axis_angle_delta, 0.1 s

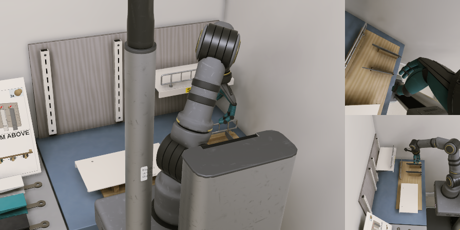R 340 -244 986, 8 45 -89, -50 -75 -43, 32, tips 13 17 105, 18 62 105, 3 61 105. Base. Camera -758 430 1775, 77 -37 -53, -41 -91 4

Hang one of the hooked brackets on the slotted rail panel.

position: 1.5 -0.2 -4.8; rotation: -0.37 0.48 0.79 20.8; thumb: -0.1 0.0 0.0; index: 0.0 0.0 0.0
base: 0.0 0.0 0.0
